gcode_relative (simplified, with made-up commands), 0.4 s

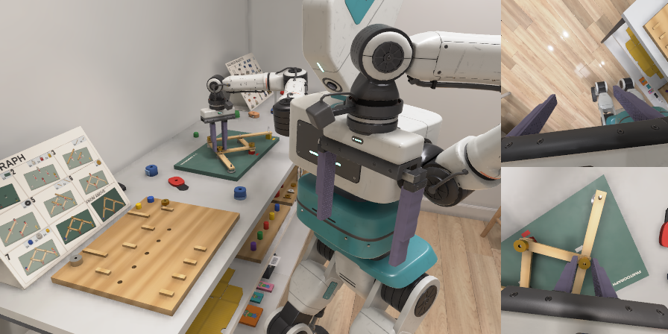R 31 -691 847, 0 0 -100, 99 -14 0, 32. L 349 268 1107, 0 0 -100, 0 -100 0, 128. Base. Camera 749 570 1442, -51 -74 -43, -82 57 -2

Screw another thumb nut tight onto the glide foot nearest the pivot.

T1 G91 G1 X0.5 Y-0.2 Z-0.4 A0.1 B-0.1 C4.2 S0.0
